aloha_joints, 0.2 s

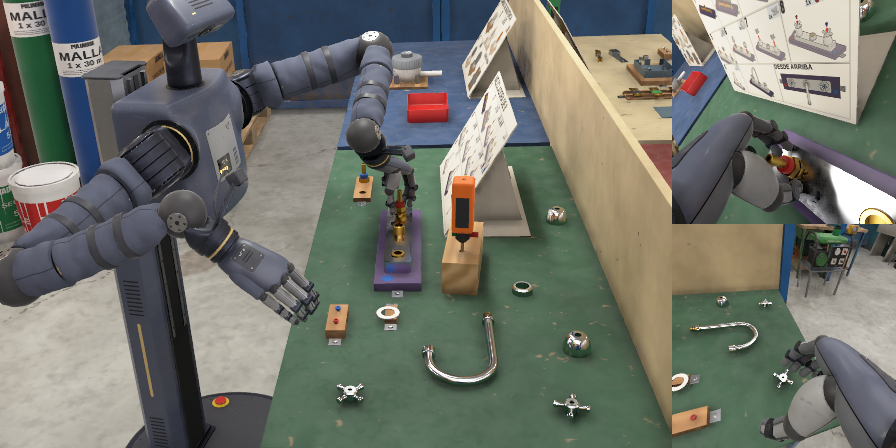R joints 127 113 -109 125 85 -65 48, 409 -424 174, 20 46 -86, 92 -40 0, 70, tips 15 4 125, 21 89 125, 4 89 125, -13 89 121, -27 90 109. L joints 105 30 -114 118 78 -102 153, 456 174 67, 0 -1 -100, -39 -92 1, 38, tips 15 -21 124, 24 -73 126, 6 -74 125, -10 -41 66, -22 -39 60. Torso joints 658. Base. Camera 825 -1475 838, -27 86 -43, 96 28 -6
[1.836, 0.522, -1.984, 2.066, 1.355, -1.788, 2.669, 0.39, 0.015, -0.021, 0.124, 0.024, -0.073, 0.126, 0.006, -0.074, 0.125, -0.010, -0.041, 0.066, -0.022, -0.039, 0.060, 2.220, 1.979, -1.899, 2.189, 1.475, -1.127, 0.836, 0.73, 0.015, 0.004, 0.125, 0.021, 0.089, 0.125, 0.004, 0.089, 0.125, -0.013, 0.089, 0.121, -0.027, 0.090, 0.109, 0.658, 0.000, 0.000, 0.000]

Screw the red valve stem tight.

[1.850, 0.483, -1.999, 1.999, 1.471, -1.809, 2.809, 0.39, 0.015, -0.021, 0.124, 0.024, -0.073, 0.126, 0.006, -0.074, 0.125, -0.010, -0.041, 0.065, -0.021, -0.039, 0.060, 2.222, 1.979, -1.892, 2.195, 1.476, -1.134, 0.841, 0.73, 0.015, 0.004, 0.125, 0.021, 0.089, 0.125, 0.004, 0.089, 0.125, -0.013, 0.089, 0.121, -0.027, 0.091, 0.109, 0.656, 0.000, 0.000, 0.000]
